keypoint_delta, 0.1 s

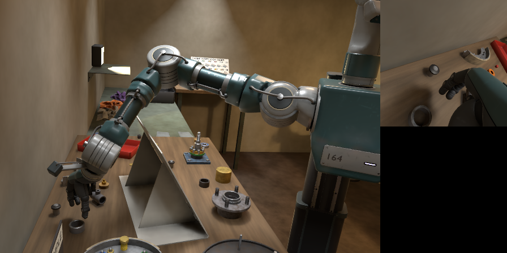R -262 492 769, 0 100 0, -63 0 78, 56, tips 15 11 125, 23 82 126, 6 82 125, -10 40 66, -21 39 60. Base. Camera 555, 2 29 96, 100 -8 0

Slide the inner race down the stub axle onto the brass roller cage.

R498516493497499504503499497t500500500i500500500m500500500r499500500l500500499 B500500500
